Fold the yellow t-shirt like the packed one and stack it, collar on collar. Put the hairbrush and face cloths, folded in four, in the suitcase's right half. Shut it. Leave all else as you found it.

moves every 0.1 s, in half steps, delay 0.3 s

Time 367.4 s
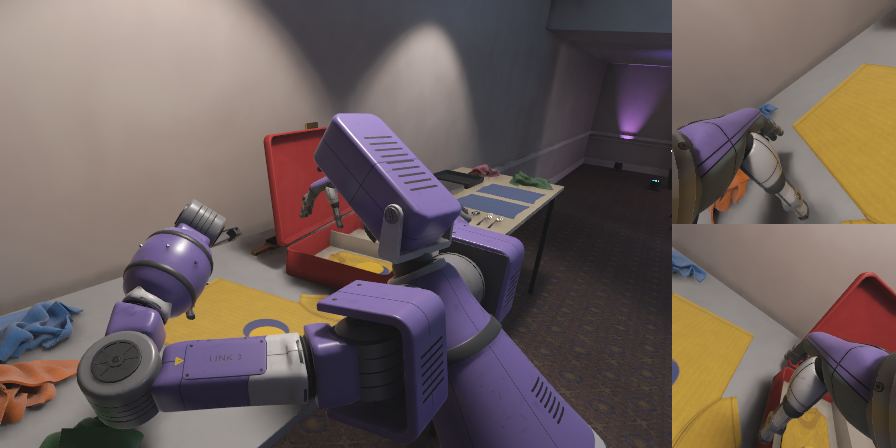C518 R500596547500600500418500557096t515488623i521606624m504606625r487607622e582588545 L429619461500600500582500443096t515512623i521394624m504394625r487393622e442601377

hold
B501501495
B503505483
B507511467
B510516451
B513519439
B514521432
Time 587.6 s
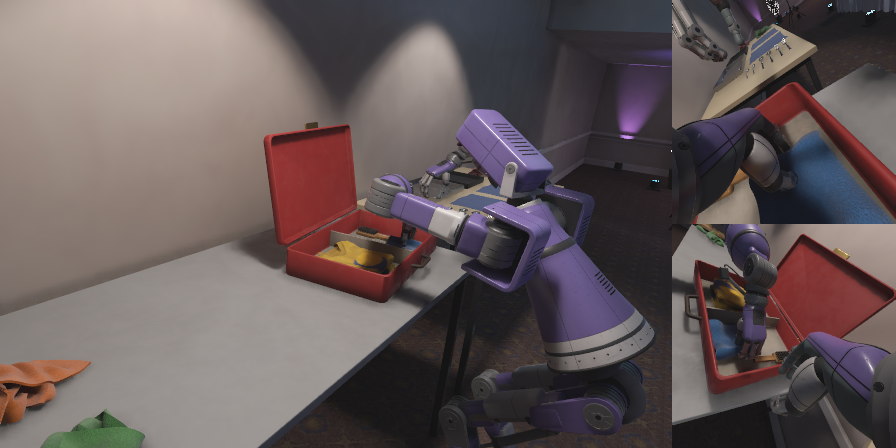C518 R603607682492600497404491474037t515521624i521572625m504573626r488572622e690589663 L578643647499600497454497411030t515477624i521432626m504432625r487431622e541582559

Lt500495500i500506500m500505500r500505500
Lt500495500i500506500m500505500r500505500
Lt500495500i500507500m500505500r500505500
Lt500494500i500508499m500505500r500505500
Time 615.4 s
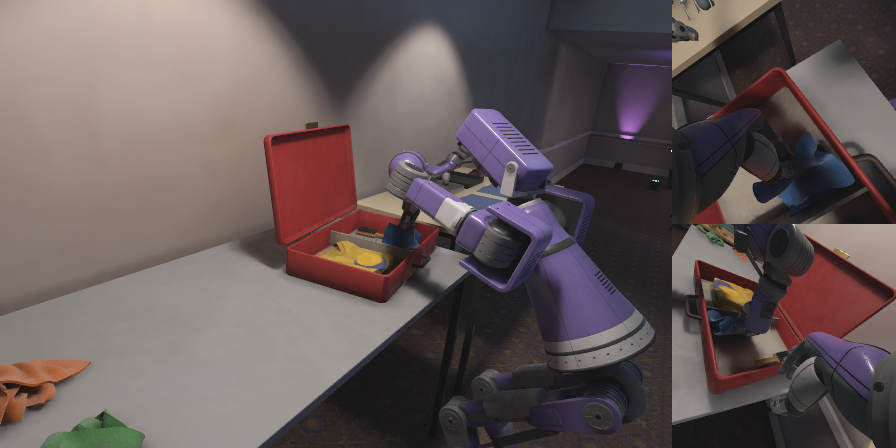C518 R603607682492600497404491474037t515521624i521572625m504573626r488572622e690589663 L574628636473581448462441429003t514468625i522450626m505451625r488452622e557573574

hold
hold
hold
hold
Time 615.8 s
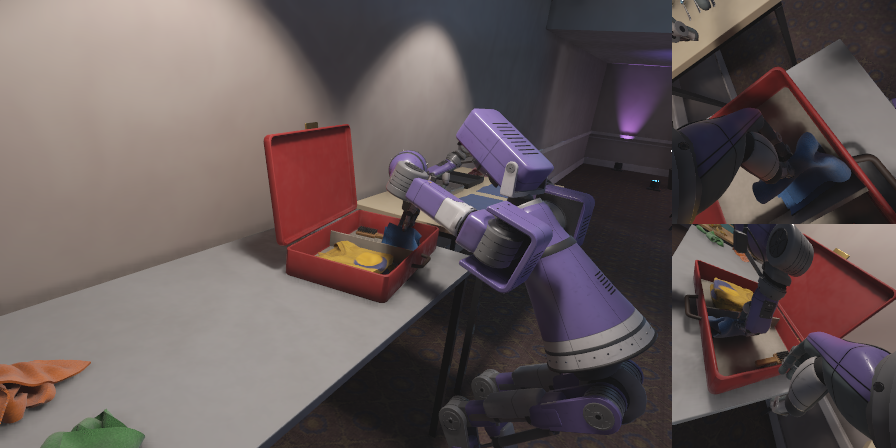C518 R603607682492600497404491474037t515521624i521572625m504573626r488572622e690589663 L574628636473581448462441428003t514468625i522450626m505451625r488452622e557573574

hold
L503502505
L505508511
L509514518500500500500e510524515
L508518521502500499500e510530515
L508520521e511534517
Re500500500 L509520522504500498500
L509522522505500497500
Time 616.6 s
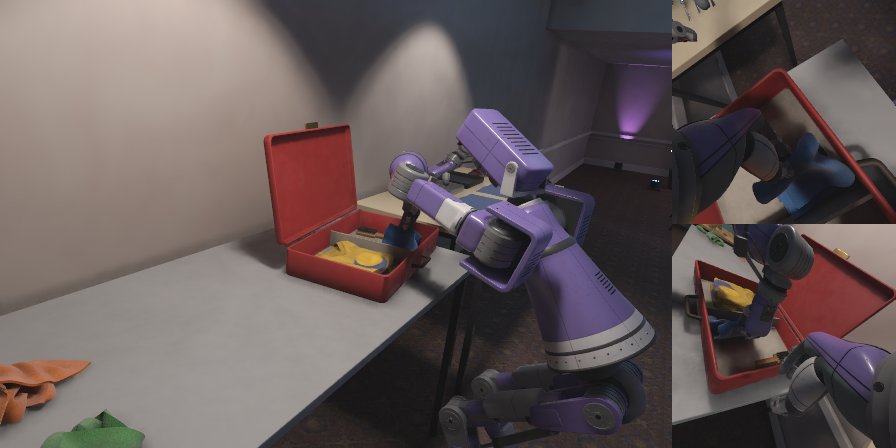C518 R603607682492600497404491474037t515521624i521572625m504573626r488572622e690589663 L575630638473581448462442428003t514468625i522450626m505451625r488452622e559575576

L507518519508500498500
L508526516507500496500
L504522518509500496500
L505522515511500495500
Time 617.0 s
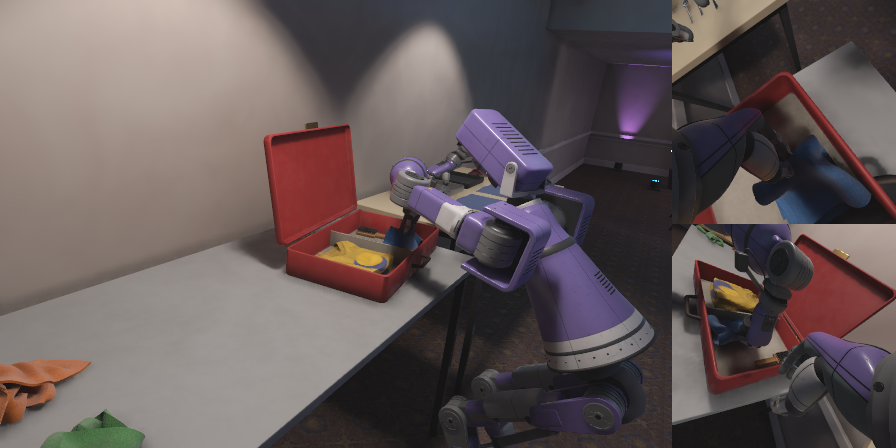C518 R603606682492600497404491474037t515521624i521572625m504573626r488572622e690589663 L576634643474583450462444427003t514468625i522450626m505451625r488452622e561580579

L505522511511500495500
L504516509509500496500
L502512508505500497500
hold
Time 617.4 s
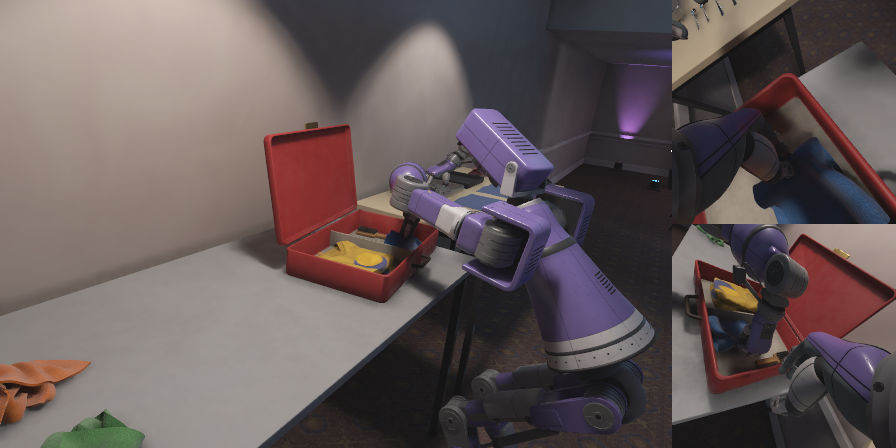C518 R603607682492600497404491474037t515521624i521572625m504573626r488572622e690589663 L578639647477587456460450423003t514468625i522450626m505450625r488452622e560583579

L500502500
hold
hold
L500500500505500497500t508451473r500501499
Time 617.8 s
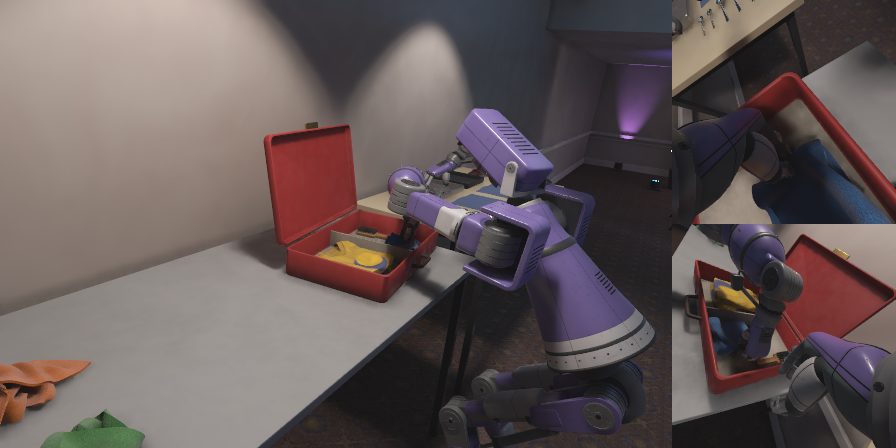C518 R603607682492600497404491474037t515521624i521572625m504573626r488572622e690589663 L578642648479589459459454421003t514468625i522450626m505450625r488452622e559585578

L500500500511500495500t506462482i497519490m500506495r499495500
L500500500513500491500t502487495i499497498m499490499r499482502
L500498500513500491500t501508499i499482500m499481500r500482500
L500498500513500494500t501513499i499479500m500484499r501486499
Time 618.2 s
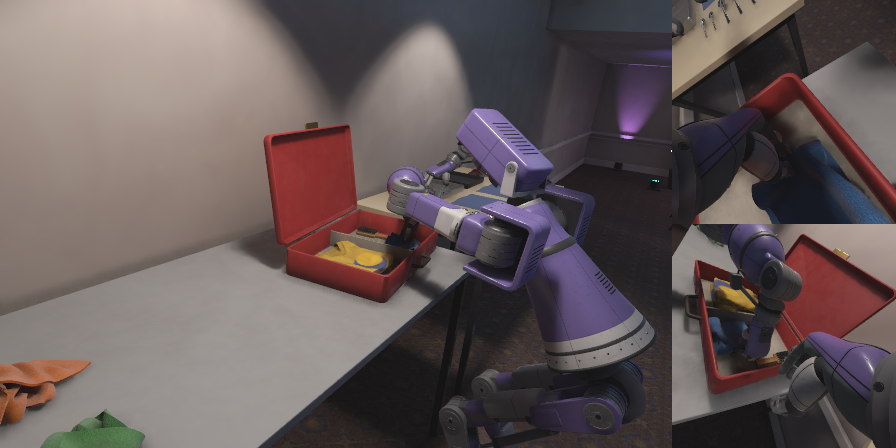C518 R603607682492600497404491474037t515521624i521572625m504573626r488572622e690589663 L578642648480590462458457420003t514468625i522449626m505450626r487452622e559585578

L500498500511500495500t501515500i499483499m500485500r501491498
L500498500507500496500t500507500i500493499m500494500
Lt500501501i500500499m500499501
Li500503500
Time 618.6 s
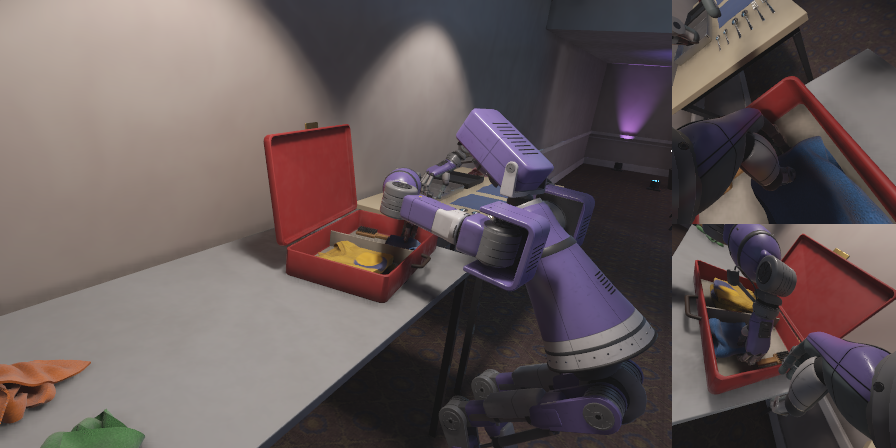C518 R603607682492600497404491474037t515521624i521572625m504573626r488572622e690589663 L579642649484594470456467416029t515475624i521430626m504432625r487433622e553587573

hold
L501498502t500499500
L502486504505500497500
L503470505511500495500
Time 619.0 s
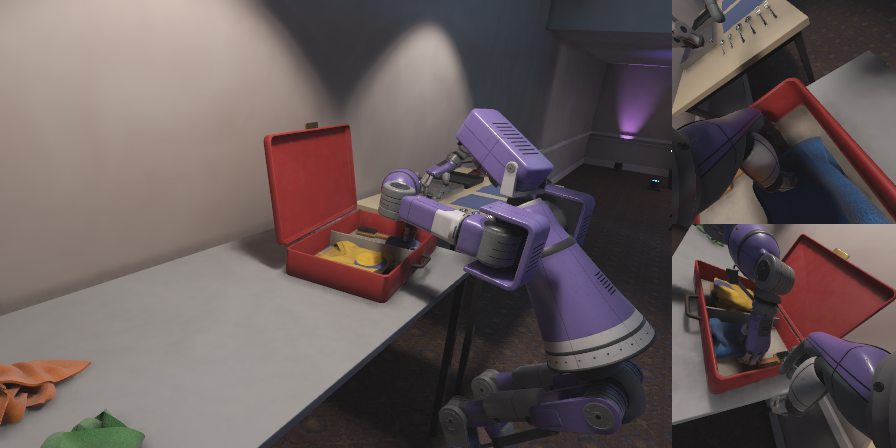C518 R603607682492600497404491474037t515521624i521572625m504573626r488572622e690589663 L579641649486595473456469416035t515479625i521428625m504428626r488429621e552587572

L501454502516500492500
L498442496519500489500
L493438486519500489500
L490440476518500491500e465478451
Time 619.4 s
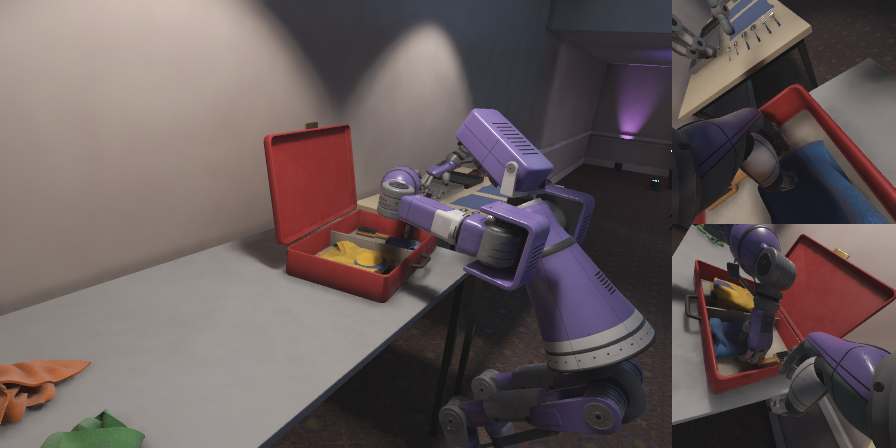C518 R603607682492600497404491474037t515521624i521572625m504573626r488572622e690589663 L579637650488597478455474414034t515478625i521429625m504429626r488428621e551586571

L486448462516500492500
L482458455513498491500
L479470452510498493500
L478478455507500496500
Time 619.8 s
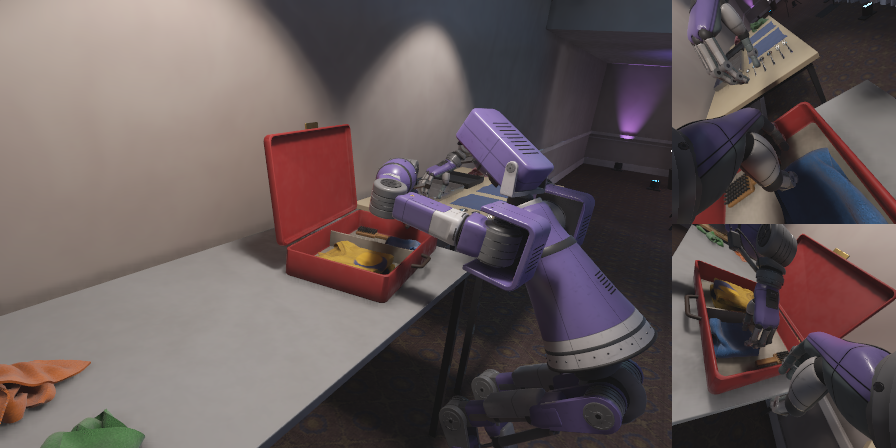C518 R603607682492600497404491474037t515521624i521572625m504573626r488572622e690589662 L578625647495599491454490412034t515478625i521429625m504429626r488428621e544583563

L481488462505500497500
L489494472503500496500
L493498486
hold
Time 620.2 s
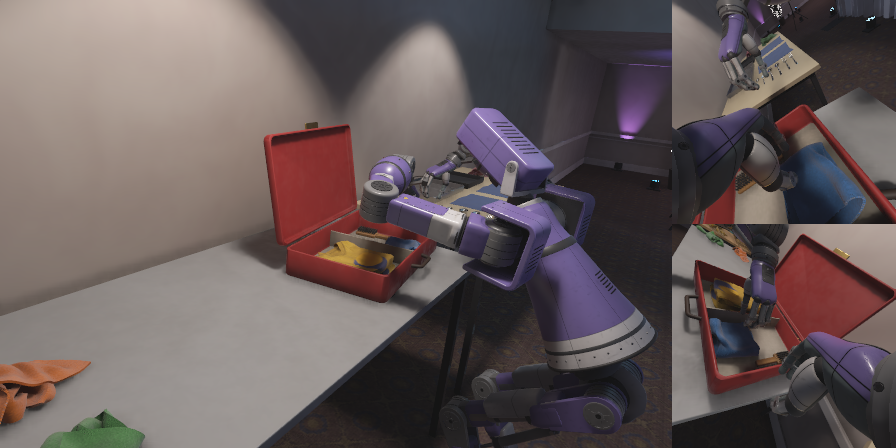C518 R603607682492600497404491474037t515521624i521572625m504573626r488572622e690588662 L574619637499600499454498411034t515478625i521429625m504429626r488428621e536582550

L500500500500500500500
hold
hold
L507504492
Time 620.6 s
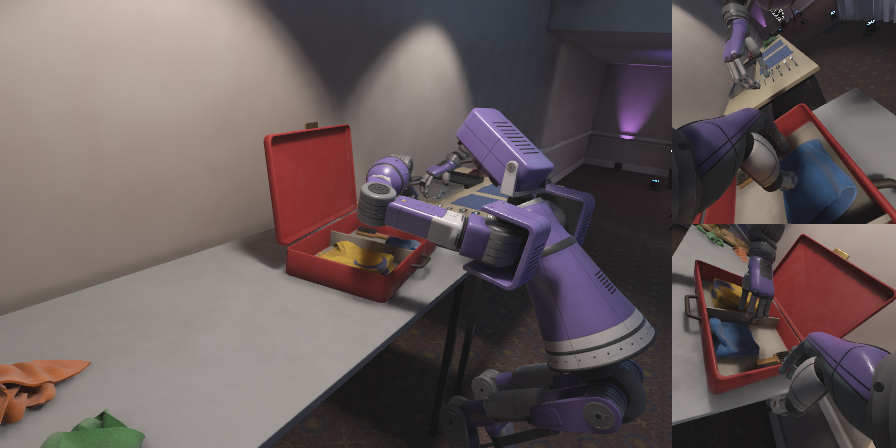C518 R603607682492600497404491474037t515521624i521572625m504573626r488572622e690588662 L573618635500600500454500411034t515478625i521429625m504429626r488428621e534583546

L514510484
L521518474
L524524468e492500479
L525532470
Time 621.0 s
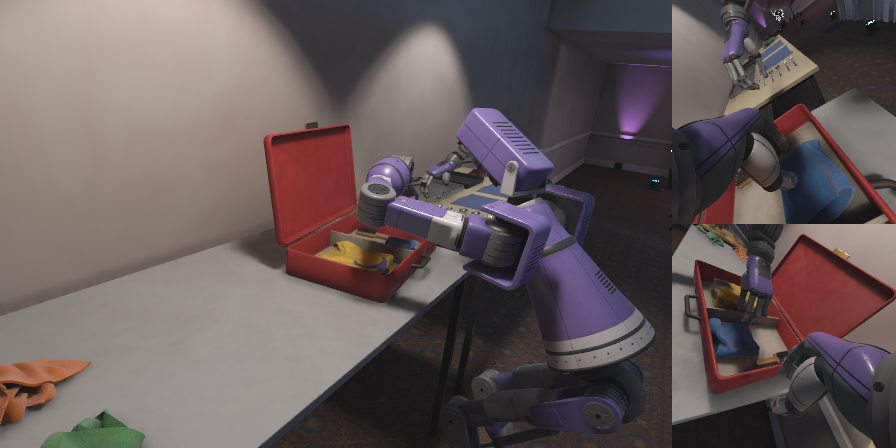C518 R603607682492600497404491474037t515521624i521572625m504573626r488572622e690588662 L574619633500600500454500411034t515478625i521429625m504429626r488428621e534583545

L521538474500502500500
L514544480
L507548488
L501552493
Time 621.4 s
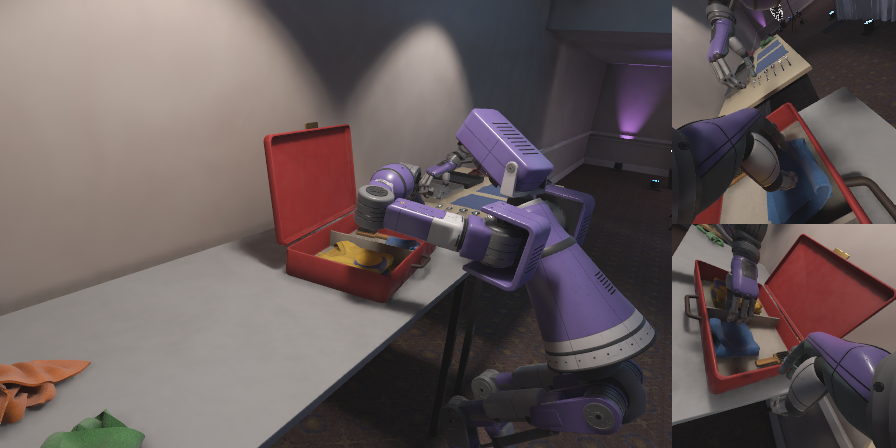C518 R603607682492600497404491474037t515521624i521572625m504573626r488572622e690589663 L579624627500600500454500411034t515478625i521429625m504429626r488428621e533584541

L501552497
L497548499
L495544503
L493534504e500512500
